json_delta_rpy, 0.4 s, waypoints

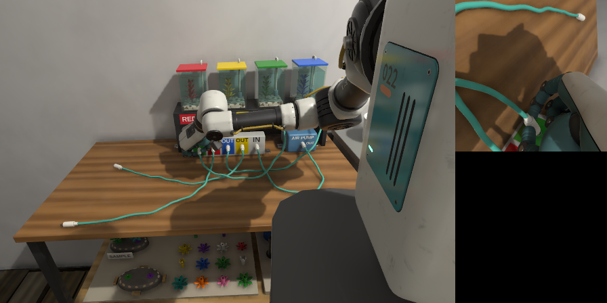R 402 -573 27, -9 -60 -79, 94 20 -26, 2, tips 18 34 106, 21 56 108, 7 45 63, -10 44 56, -22 42 50. Base. Camera 172 208 466, 15 -87 -48, -99 -15 -4

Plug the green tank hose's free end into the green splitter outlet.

{"arm": {"position": {"x": 1.3, "y": -3.0, "z": 1.9}, "rotation": {"roll": -0.3, "pitch": -0.4, "yaw": 2.6}, "grip": 0.00, "thumb": {"thumb_x": 0.9, "thumb_y": 10.7, "thumb_z": -5.1}, "index": {"index_x": 1.2, "index_y": -13.7, "index_z": -9.0}, "middle": {"middle_x": 0.0, "middle_y": 0.0, "middle_z": -0.1}, "ring": {"ring_x": -0.1, "ring_y": 0.2, "ring_z": -0.1}, "little": {"little_x": 0.3, "little_y": 0.0, "little_z": -0.1}}}
